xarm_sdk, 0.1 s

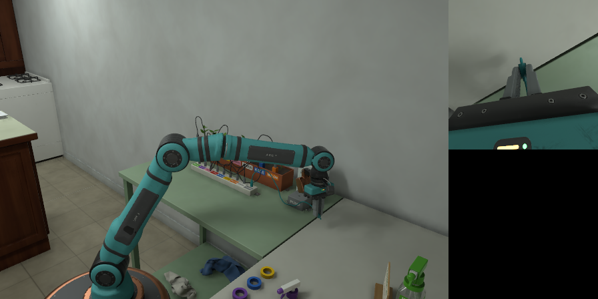R 737 -513 71, -2 -9 -100, -98 21 0, 12. Base. Camera -296 -1232 816, 57 73 -37, 79 -61 1
arm.set_servo_cartesian([737.3, -513.3, 71.3, -179.8, -5.4, -102.0])
arm.set_gripper_position(95)
base.move(0.0, 0.0, 0.0)

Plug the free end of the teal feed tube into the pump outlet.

arm.set_servo_cartesian([744.1, -486.6, 85.0, -180.0, 11.7, -109.5])
arm.set_gripper_position(0)
base.move(0.2, 0.1, 0.0)
